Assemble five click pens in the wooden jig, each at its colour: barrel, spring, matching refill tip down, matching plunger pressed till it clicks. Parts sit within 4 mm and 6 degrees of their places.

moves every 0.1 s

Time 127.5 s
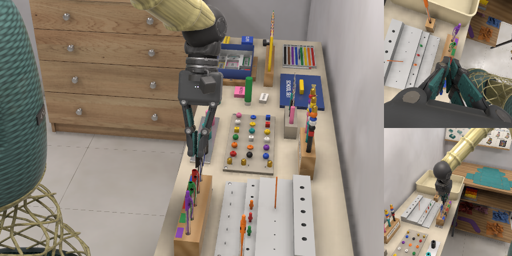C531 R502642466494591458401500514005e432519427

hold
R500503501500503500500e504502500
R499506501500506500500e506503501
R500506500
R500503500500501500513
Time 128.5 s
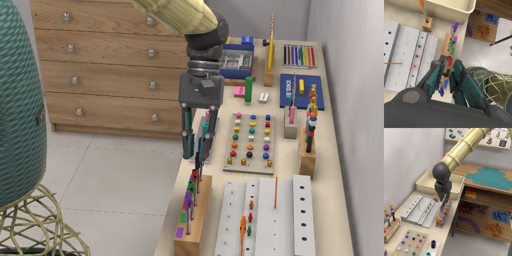C531 R502644466492591458402500520019e433520428

R507473497e488495495
R521478490500499500500e498502493
R537491482e512509493
R544507478500499500500e523515495
R542517480500498500500e528517497
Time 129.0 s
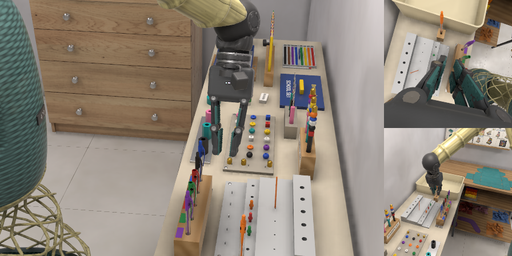C531 R518638459492591459402499518019e436523424

R534529483e530519500
R527539487499498499500e531520501
R518547492e529520502
R510549495500498499500e527519504
R504546498e524517504
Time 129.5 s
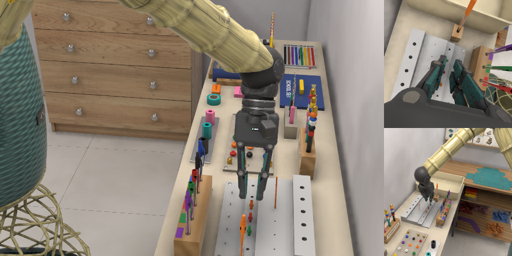C531 R528658453493591458401499516019e451533425

R501539500e520515504
R500530501500499500500e515512503
R499521501e510508502
R499510500
hold
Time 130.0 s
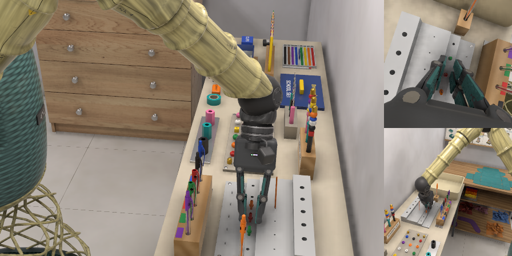C531 R529672453493591458401499515019e459539427

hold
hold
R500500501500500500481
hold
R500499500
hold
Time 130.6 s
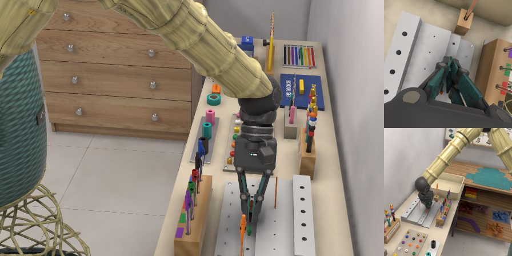C531 R529672453493591458401500515005e459539427

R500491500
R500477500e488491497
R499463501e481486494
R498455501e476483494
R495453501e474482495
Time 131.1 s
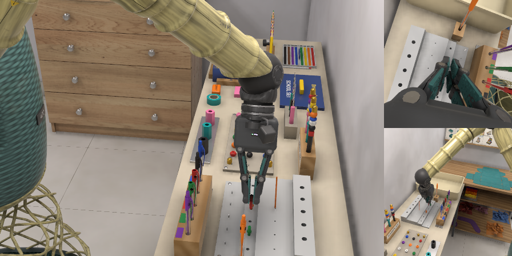C531 R528658453494591458401500514006e451533425

R491452501e472481495
R485455502e470481495
R476459503e467481494
R467468503e466482493
R460479504e466484492
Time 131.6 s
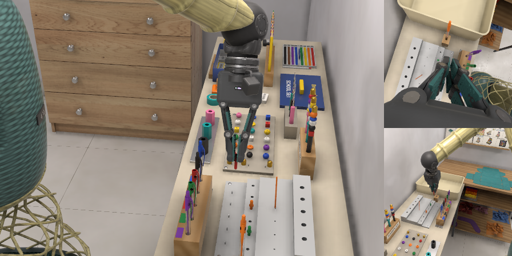C531 R518635454494591458401500514005e434523421

R458490505e470488493
R462499505e476492494
R472506504e486496496
R484511502e496499498
R493510501e501500499
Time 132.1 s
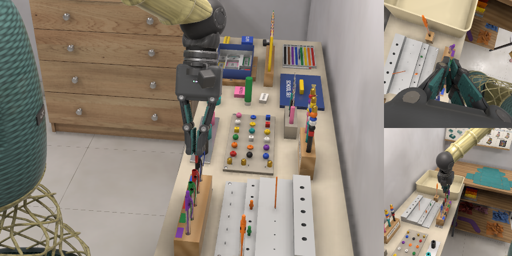C531 R501634456494591458401500514005e423519418

Re502500500
hold
hold
hold
R500504500
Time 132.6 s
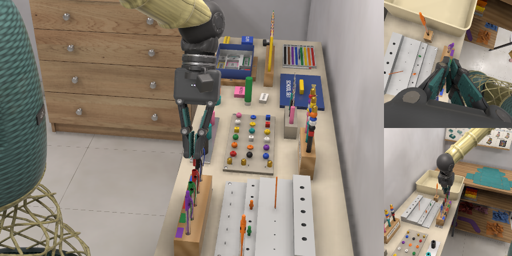C531 R501636456493591458401500515005e424519418

R500508500
R500509500
R500508500
R500508500e505503499
R500508501e505503499
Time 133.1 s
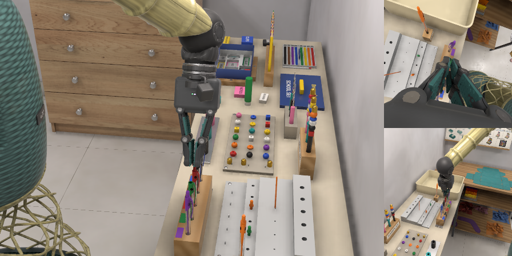C531 R501641456493591458401500515005e426520419

R500509501e505503500
R499510500e505502500
R499511499e506503500
R500511499e506503500
R500510499e505503500
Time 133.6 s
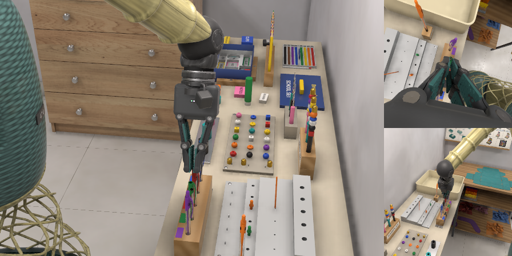C531 R500644456494591458401500514005e429521419

R500509498e504502500
R500501498
R500494499
R500493501
hold
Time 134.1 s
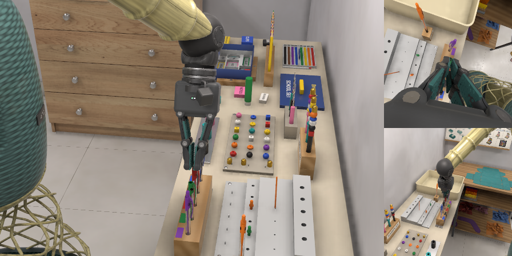C531 R501643456493591458401499515005e427520420

hold
hold
R500499500
hold
hold
R500500500
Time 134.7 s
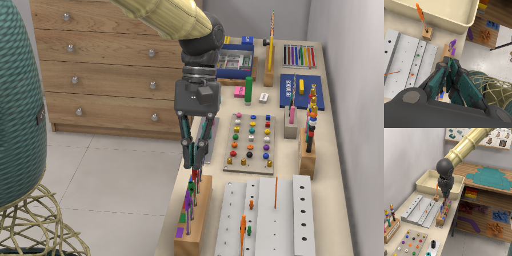C531 R501642456493591458401500515005e427520420

R500501500e501502497
R500504500e503503498
R500508500500500500513e505502500
Re504501501
hold
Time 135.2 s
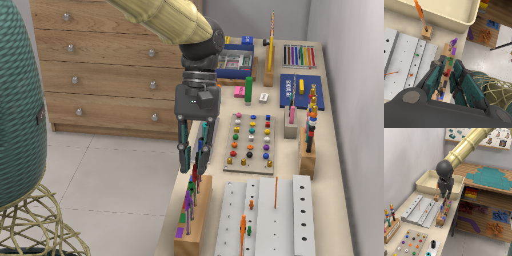C531 R501645456493591458401499515019e429521419

hold
R500498500
R502485500
R507473497e487496496
R521477490e498502494
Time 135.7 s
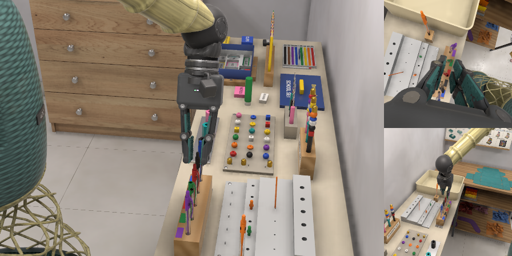C531 R502638456494591458401500514019e426520419

R537491482e513509495
R545506479e525514498
R542517481e529516499
R534528484e531518501
R526539488e531519502
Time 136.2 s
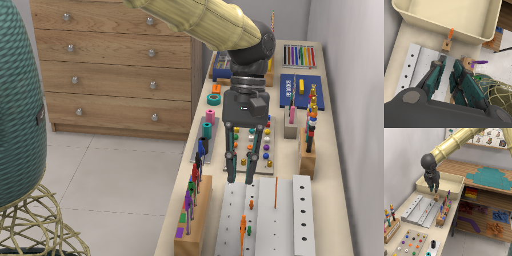C531 R523645445493591459401499515019e438527417

R518547492e530519502
R510548496e528518503
R504545499e524516503
R500540500e520514503
R500530500e514511502
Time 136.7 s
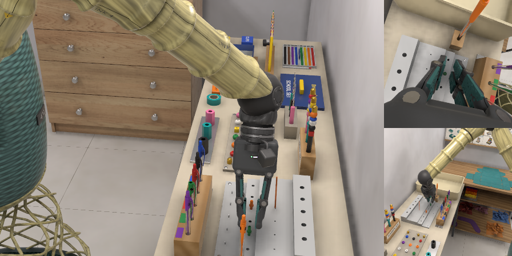C531 R527668443493591458401499515019e452537419

R500520501e510508501
R500509501
hold
hold
R499500500500500499481
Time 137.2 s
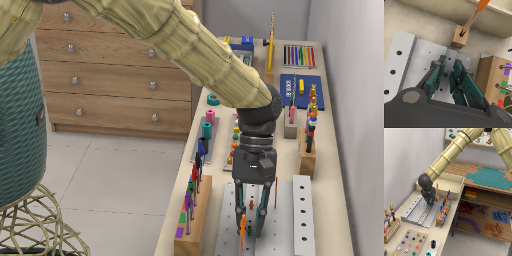C531 R527672443493591458401500515019e455539420

hold
hold
R500499501
R500497501
R500484500
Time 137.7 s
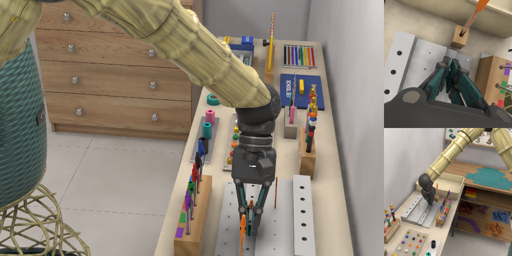C531 R527671443494591458401500515005e455539420

R500469500e484488496
R499458501e478485494
R497454501e476484495
R493453501e473483496
R488453501e471482496
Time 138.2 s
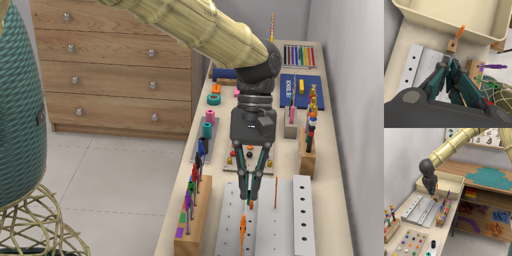C531 R526650443494591458401501515005e443531417

R480456502e468482495
R473463503e466483494
R464474503e465485493
R458484503e466487492
R459495504e471491493
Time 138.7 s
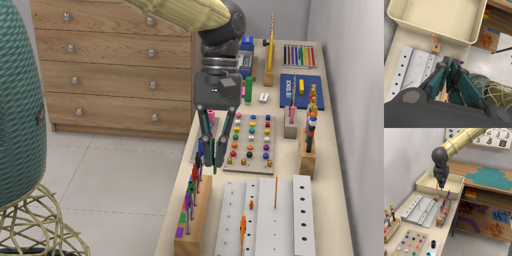C531 R508632445495591458401501514005e424522413

R465503504e479495494
R478509502
R489511501
R496508501
hold
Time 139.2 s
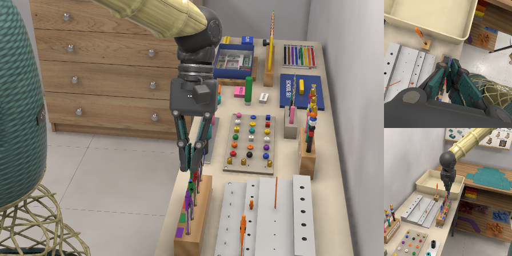C531 R499636446494591458401500515005e418521412

hold
hold
R500501501
R499502502
R499504502
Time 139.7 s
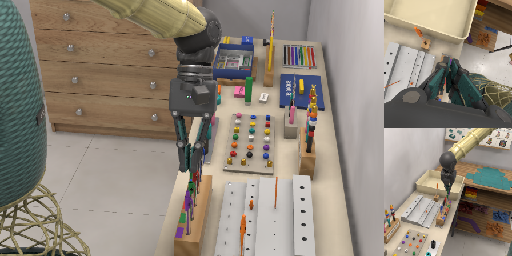C531 R499637446494591458401500515005e419521412

R500505501
R500506501
R500507501
R500508500e506503498
R500509499e506504497
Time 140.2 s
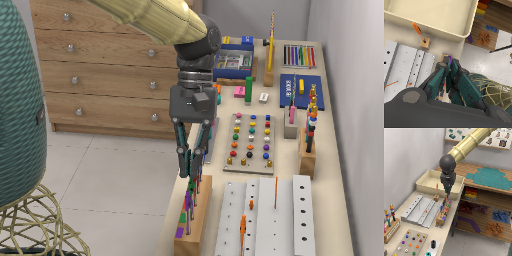C531 R499640447494591458401500515005e421521412

R500510498e505503499
R500510499e505503500
R499510500e506503499
R499510499
R499510498
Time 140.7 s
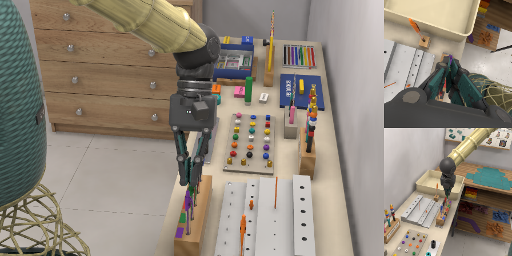C531 R499644446495591458401501515005e423522412

R500508498
R500501499
R500493500
R500492500
hold
